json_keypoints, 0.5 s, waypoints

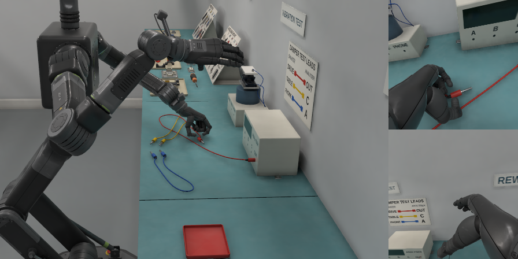R 454 -379 484, 49 63 -61, 87 -29 39, 96, tips 15 -12 123, 21 106 124, 4 106 125, -13 107 122, -28 104 102. L 468 179 17, 11 -40 -91, -96 -28 0, 14, tips 17 -26 107, 18 -68 108, 6 -44 74, -10 -40 66, -21 -39 59. Base. Camera 245 -1728 823, 10 92 -37, 100 -10 2
{"right": {"points": [395.4, -454.2, 556.7, 403.1, -361.9, 460.9, 504.2, -396.0, 506.3], "thumb": [14.9, -12.0, 123.1], "index": [21.1, 105.6, 124.2], "middle": [3.9, 106.3, 125.3], "ring": [-12.5, 106.7, 121.6], "little": [-28.2, 104.4, 102.2]}, "left": {"points": [454.7, 227.0, 125.7, 452.0, 174.0, 16.7, 484.9, 183.7, 16.5], "thumb": [16.7, -26.3, 106.6], "index": [17.6, -67.7, 107.5], "middle": [6.3, -43.5, 74.0], "ring": [-10.0, -40.2, 65.9], "little": [-21.3, -39.0, 59.3]}, "base": [0.0, 0.0, 0.000]}

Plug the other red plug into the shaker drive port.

{"right": {"points": [394.8, -454.2, 556.9, 402.6, -361.8, 461.1, 503.7, -396.0, 506.6]}, "left": {"points": [455.6, 224.1, 105.1, 453.4, 170.4, -3.6, 486.5, 180.3, -3.6], "thumb": [17.6, -26.1, 106.6], "index": [17.6, -67.6, 107.6], "middle": [6.4, -43.7, 73.8], "ring": [-10.1, -39.7, 65.3], "little": [-20.9, -39.0, 59.3]}}
